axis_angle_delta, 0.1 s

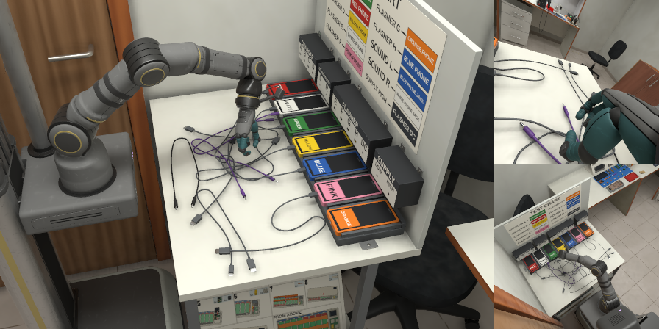R 495 -38 884, 19 -18 -97, -68 -74 0, 12, tips 15 22 90, 15 57 92, 6 37 62. Base. Camera 253 -1092 1760, 16 74 -65, 97 -22 -1

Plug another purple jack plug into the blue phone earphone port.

position: 0.7 1.1 -2.8; rotation: 0.07 -0.05 1.00 2.5; gripper: 1.2; thumb: 0.0 0.0 0.0; index: 0.0 0.0 0.0; middle: 0.0 0.0 0.0
base: 0.0 0.0 0.0
